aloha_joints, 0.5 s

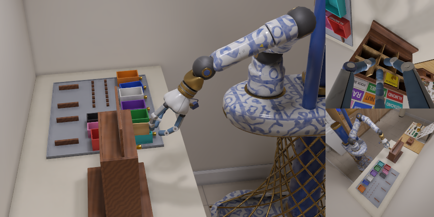R joints -98 51 -75 109 -125 -29 90, 516 309 1012, 61 1 -79, -2 100 0, 23, tips 0 -20 147, 17 10 147, -17 10 146. Torso joints 558. Base. Camera 634 1663 1871, -9 -86 -50, -99 12 -3
[-1.702, 0.886, -1.302, 1.911, -2.183, -0.499, 1.573, 0.16, 0.000, -0.020, 0.147, 0.017, 0.010, 0.147, -0.017, 0.010, 0.146, 0.558, 0.000, 0.000, 0.000]

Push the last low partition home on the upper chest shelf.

[-1.723, 0.867, -1.254, 2.010, -2.106, -0.280, 1.497, 0.16, 0.000, -0.020, 0.147, 0.016, 0.010, 0.147, -0.017, 0.010, 0.146, 0.558, 0.000, 0.000, 0.000]
